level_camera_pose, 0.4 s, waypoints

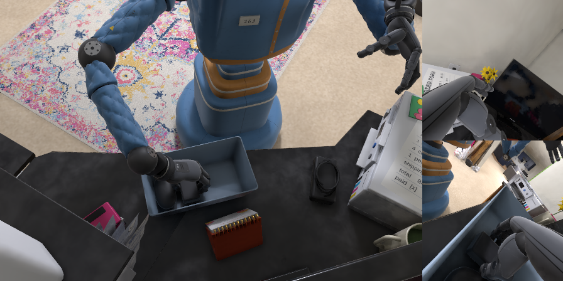R -38 977 373, 5 98 -17, 96 0 29, 46, tips 17 13 124, 26 76 125, 6 75 125, -15 75 121. L 422 652 542, -70 32 -64, -69 -6 72, 96, tips 17 13 122, 29 -106 124, 6 -107 125, -18 -107 121. Camera 1009, 2 88 47, 100 -3 0
R490744343505598483596500529046t500500500i500500500m500500500r500500500 L605663385430532436431494572096t500500500i500500500m500500500r500500500

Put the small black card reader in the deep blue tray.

R490745343505598483596500529053t500496500i500504500m500503500r500503500 L605663385430532436431495572096
